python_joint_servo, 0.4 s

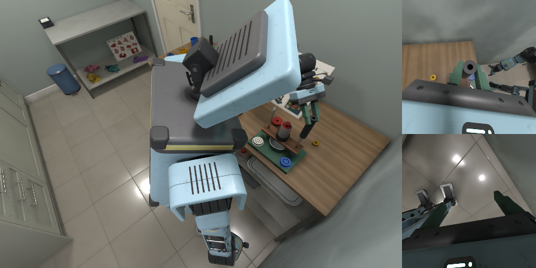R joints 19 23 -73 39 25 -20 51, 118 -300 393, 0 0 -100, -2 -100 0, 110. L joints 107 33 -77 106 -82 58 -7, 471 -17 1144, 13 -69 -71, -98 -18 0, 27. Torso joints 476. Base. Camera 31 -427 1716, 2 60 -80, 99 -14 -8
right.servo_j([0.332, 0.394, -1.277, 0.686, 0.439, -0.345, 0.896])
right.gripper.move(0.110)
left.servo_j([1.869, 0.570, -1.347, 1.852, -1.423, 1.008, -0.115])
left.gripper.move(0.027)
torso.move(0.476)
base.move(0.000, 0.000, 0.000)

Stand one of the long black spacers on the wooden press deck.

right.servo_j([0.332, 0.393, -1.278, 0.682, 0.441, -0.343, 0.895])
left.servo_j([1.773, 0.586, -1.414, 1.878, -1.520, 0.917, -0.132])
left.gripper.move(0.022)
